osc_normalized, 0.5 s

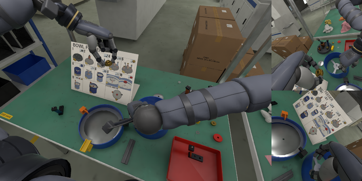R 364 119 969, 3 -2 -100, 82 57 1, 36, tips 15 21 124, 24 72 125, 6 72 125, -10 40 66, -21 40 59. L 437 247 1184, -12 -19 -97, -65 76 -7, 9, tips 16 -30 124, 16 -65 125, 7 -45 62, -10 -43 56, -22 -42 51. Base. Head 20 48. Camera 124 27 1439, 63 23 -74, 34 -94 0

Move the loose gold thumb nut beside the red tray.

[0.000, 0.000, 0.000, 0.000, 0.000, 0.000, -0.12, 0.003, -0.144, 0.007, -0.037, 0.162, 0.008, -0.004, -0.162, -0.187, 0.000, 0.000, 0.000, 0.000, 0.000, 0.000, 0.000, 0.000, 0.000, 0.000, 0.000, 0.000, 1.00, -0.010, 0.000, 0.000, 0.000, 0.000, 0.000, 0.000, 0.000, 0.000, 0.000, 0.000, 0.000, 0.000, 0.000, 0.000, 0.000, 0.000, 0.000, 0.000, 0.000]
